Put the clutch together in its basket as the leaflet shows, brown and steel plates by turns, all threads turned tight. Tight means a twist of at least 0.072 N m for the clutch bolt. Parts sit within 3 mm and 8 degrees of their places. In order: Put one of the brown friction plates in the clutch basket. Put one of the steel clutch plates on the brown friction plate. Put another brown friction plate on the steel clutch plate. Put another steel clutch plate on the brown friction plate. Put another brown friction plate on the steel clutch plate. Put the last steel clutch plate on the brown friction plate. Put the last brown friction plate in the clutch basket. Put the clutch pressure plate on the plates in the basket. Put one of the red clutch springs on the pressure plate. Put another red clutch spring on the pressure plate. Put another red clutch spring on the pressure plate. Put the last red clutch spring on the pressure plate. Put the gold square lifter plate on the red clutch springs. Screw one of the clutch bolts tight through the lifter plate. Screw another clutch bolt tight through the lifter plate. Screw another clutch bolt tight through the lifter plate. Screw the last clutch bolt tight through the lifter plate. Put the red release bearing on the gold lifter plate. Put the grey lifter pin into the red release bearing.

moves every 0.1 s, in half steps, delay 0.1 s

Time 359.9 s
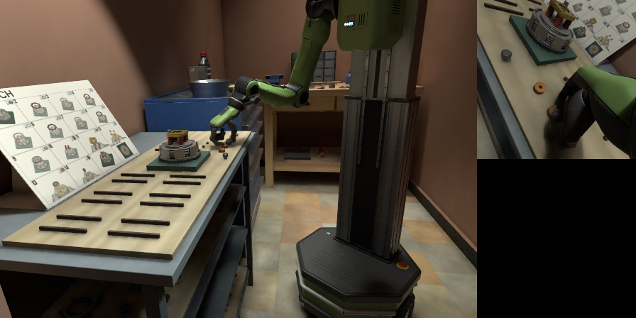C518 R482576506500600500408500462003t517533606i519557608m506543574r490540566e556542567

Rt500503498i500498498m500500499r500500499
Rt500507498i500496497m500500497r500500497
Rt500507498i501494497
Rm500500497r500500497
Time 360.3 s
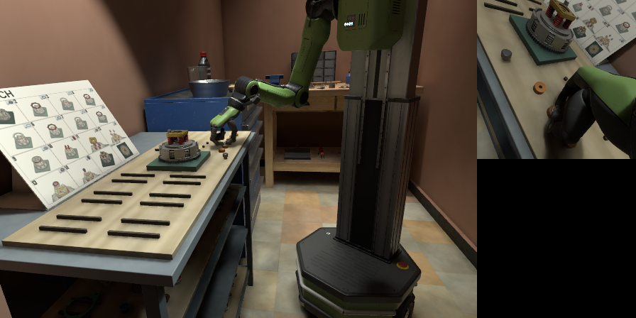C518 R483577506500600500408500462002t518533606i519556608m507544572r490540564e556542567

Rm500500497r500500497
R500490500m500500497
R499474498500502500500m500500497r500501497
R490454488
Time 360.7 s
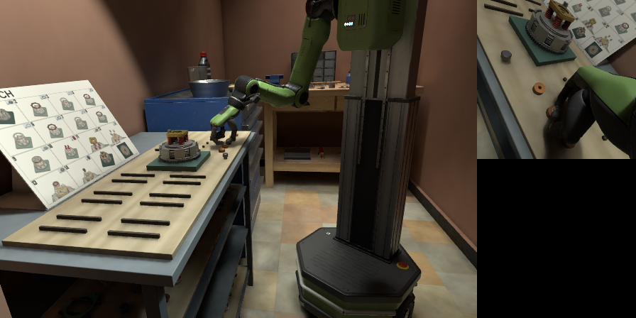C518 R483575506500600500407500462001t518534607i519556608m507544568r490540560e556542567

R478434471m500500497r500501497
R467424458500498500500
R460424447500496500500t500506496m500500497r500501498
R458426444500494500500
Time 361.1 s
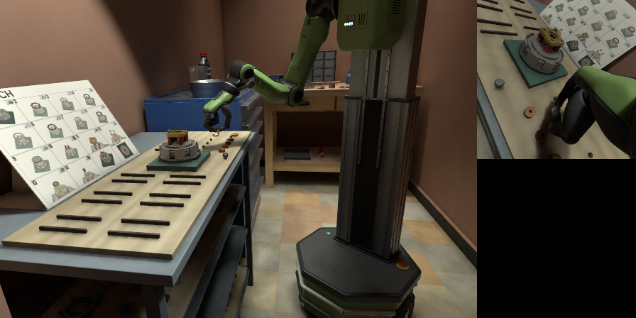C518 R477561500500600500408500462001t518534607i519556608m507544565r490542557e550540560

R455428444500494500500
R451438439500492500500m500501499r500501499
R446456430500490500500
R441478424500488500500
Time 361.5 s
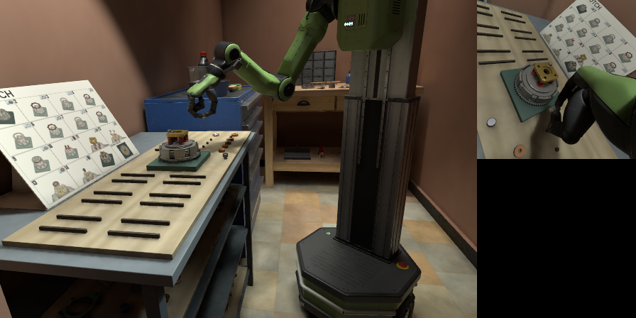C518 R467547487500600500410500457002t518534606i519557608m507544563r490543556e538532545

R440494423498488501500
R450510438498490501500
R470524462498494501500
R487524482
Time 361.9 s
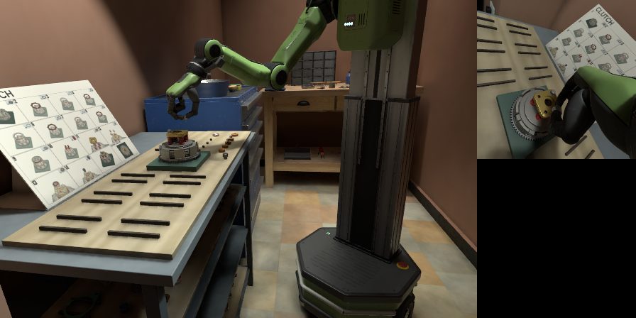C518 R455547472501600500413501450002t518534606i519557608m507545563r490543556e529520531

R496512495
hold
hold
hold
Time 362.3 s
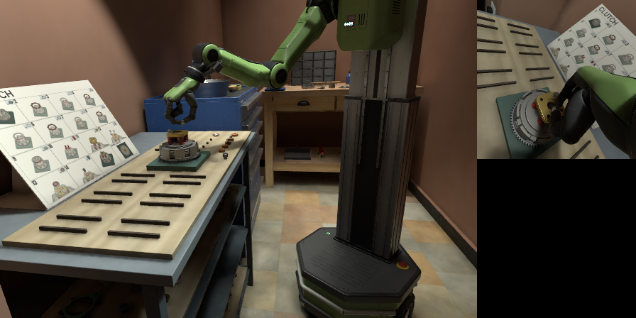C518 R454549471500600500414500449002t518534606i519557608m507545563r490543556e529519530

hold
R500502503
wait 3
R502502499
R502504499500498500500
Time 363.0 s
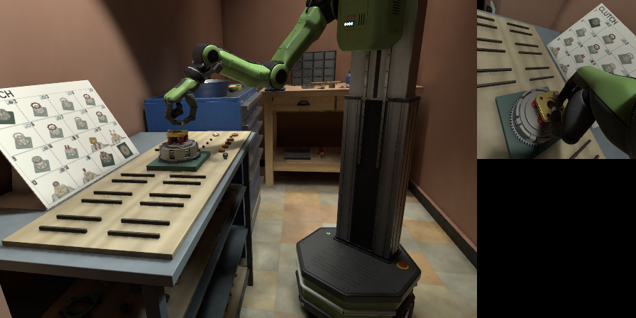C518 R454549471500600500414500450002t518534606i519557608m507545563r490543556e529519530

R503510500
R502512499
R502514499
R500514500
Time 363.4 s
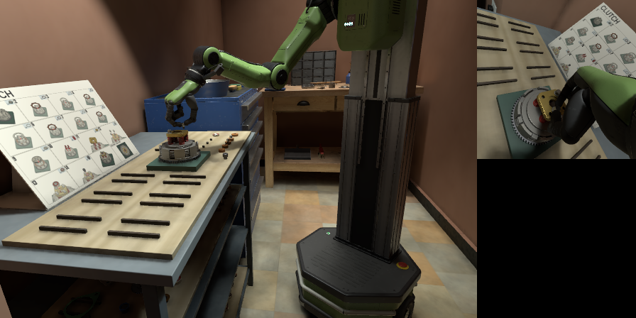C518 R454551471500600500414500449002t518534606i519557608m507545563r490543556e529520531

R501510502
hold
hold
hold
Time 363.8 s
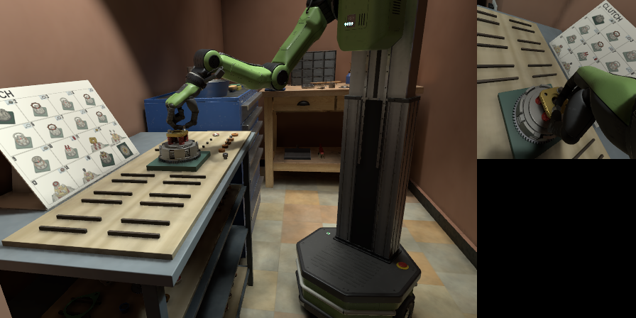C518 R455553471500600500414500449001t517534606i519556608m507545563r490543556e530520531

Rt501505498i501495498
R500496500t500502499i500499499
Rt500500499i500501500
Rt500498500i500503500
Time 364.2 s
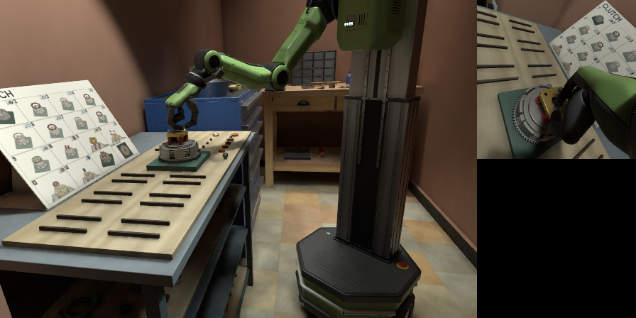C518 R455553471500600500414500449002t518534606i519556608m507545563r490543556e530520531

Rt500496500i500504500
hold
Rm500500501
Rt500504501i500495500m500499511r500497511
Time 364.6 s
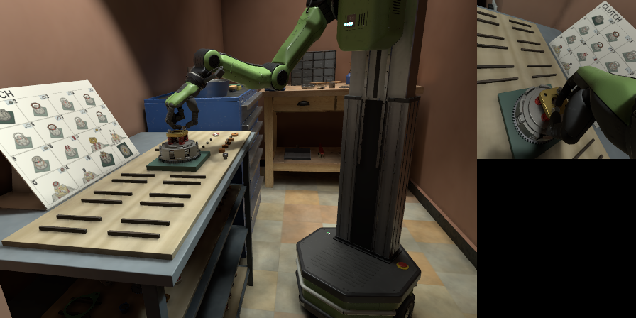C518 R455553471500600500414500449007t518531606i518560608m507545563r490543556e530520531

hold
Rt500504500i501495500
Rt500499499i501495499r500500502
Rt500501498i500498498
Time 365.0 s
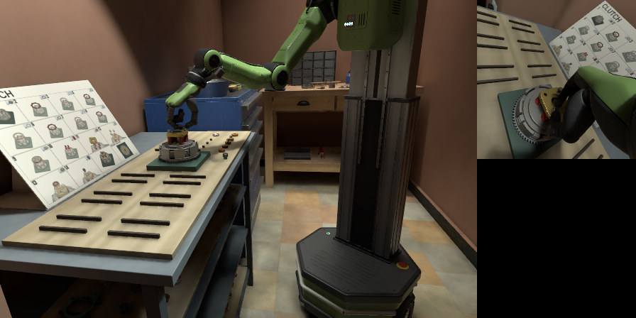C518 R455553471500600500414500449002t518533607i519556608m507543573r490540566e530520531

Rt500505497i500496497m500500498r500500497
Rt501508496i501495496m500500497
Rt501507497m500500497r500500497
Rt501507497i502493496m500500497r500500497
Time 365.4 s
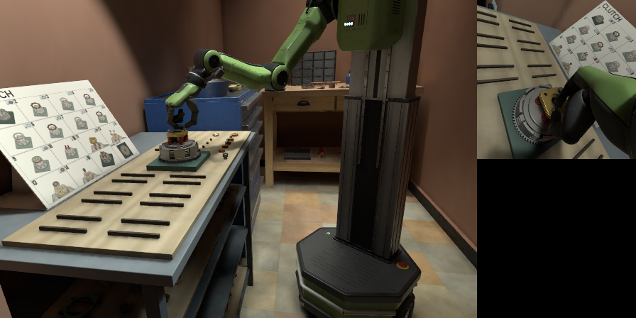C518 R455553471500600500414500449000t518534606i519555608m507544572r490540564e530520531

Rm500500497
Rm500500497r500500497
hold
Ri500493496m500500497r500501497
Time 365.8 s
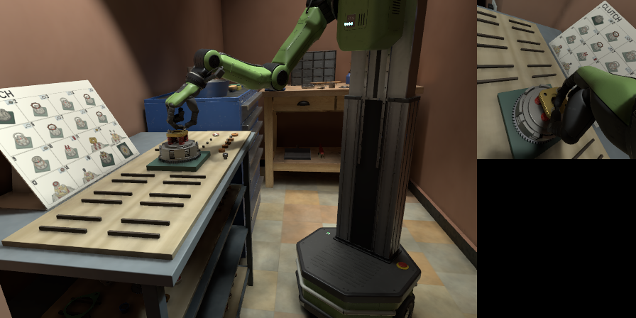C518 R455553471500600500414500449000t518534606i520555608m507544568r490540561e530520531

hold
Rm500500497r500501498
hold
Rm500501498r500501498
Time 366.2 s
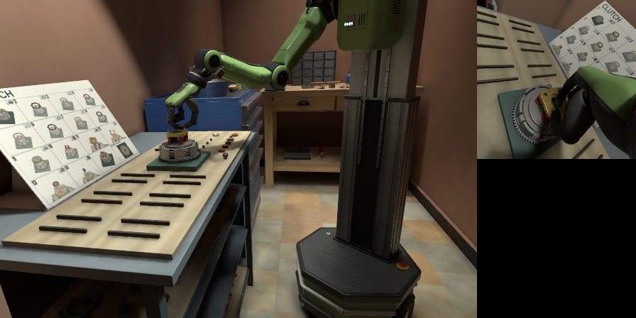C518 R455553471500600500414500449000t518534606i520555608m507544564r490542557e530520531

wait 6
Rt501504498i501497498m500500501r500500501
Rt500498500i500504500m500500502r500499502
Rt499498500i501505500m500500503r500499503
Rt496499500i503503500m500500503
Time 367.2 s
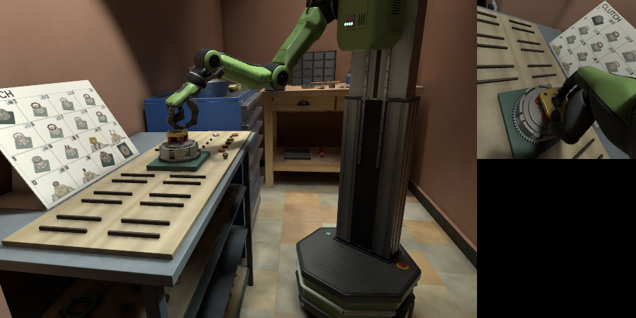C518 R455553471500600500414500449003t518533606i520557608m507545564r490542557e530521531

Rt494501500i506500500r500500502
R500500500t493502500i507497500m500500502
Ri504497500r500500501
Rt499504499i499495499r500500501
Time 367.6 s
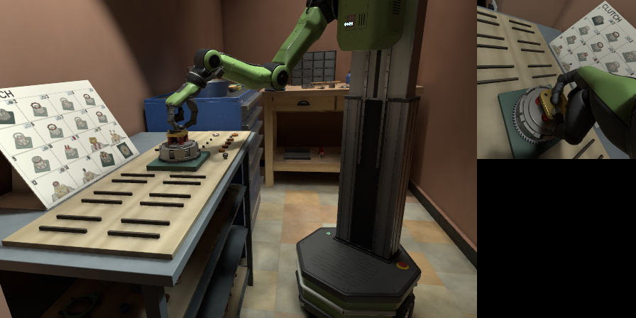C518 R455553471500600500414500449003t511533607i527557608m507545567r490542559e530520531

Rt504508497i496492497m500500501
Rt506510496i495490496r500500501
Rt507508497i496493497
Rm500500501
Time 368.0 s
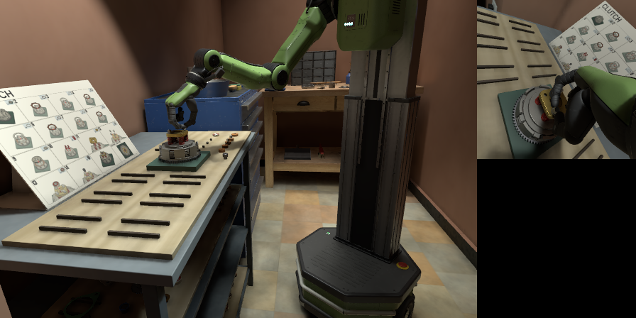C518 R455553471500600500414500449000t511535607i526552608m507545569r490541561e530520531

hold
Rt507508496r500500501
Ri496493495
Rt507509495
